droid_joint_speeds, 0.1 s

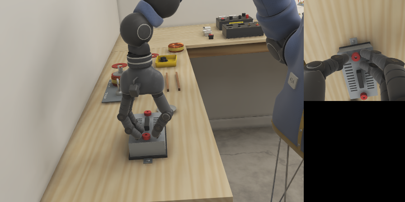R joints 152 -7 -140 101 -20 50 -133, 679 151 79, 1 0 -100, 91 -41 0, 24, tips 0 -24 177, 15 23 178, -15 23 178. Torso joints 444. Camera 746 914 494, -10 -91 -40, -98 15 -9

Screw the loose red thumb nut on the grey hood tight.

[-0.10, 0.09, 0.14, -0.01, -0.28, -0.02, -1.46, 0.90, 0.000, 0.000, 0.000, 0.000, 0.000, 0.000, 0.000, 0.000, 0.000, -0.001]
